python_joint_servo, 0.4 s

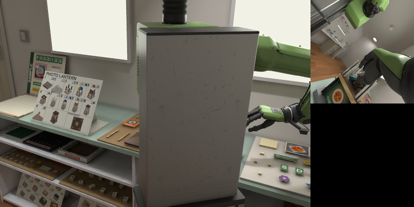R joints -53 80 76 87 21, 252 -397 197, 38 63 -68, 0 73 68, 24, tips 15 27 124, 24 66 126, 6 67 125, -10 40 66. Torso joints 741. Base. Camera -669 231 685, 91 -23 -35, -24 -97 1
arm.servo_j([-0.918, 1.398, 1.329, 1.517, 0.363])
arm.gripper.move(0.024)
arm.move_thumb(0.015, 0.027, 0.124)
arm.move_index(0.024, 0.066, 0.126)
arm.move_middle(0.006, 0.067, 0.125)
arm.move_ring(-0.010, 0.040, 0.066)
torso.move(0.741)
base.move(0.000, 0.000, 0.000)

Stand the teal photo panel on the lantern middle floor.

arm.servo_j([-0.877, 1.346, 1.374, 1.423, 0.346])
arm.move_index(0.024, 0.065, 0.125)
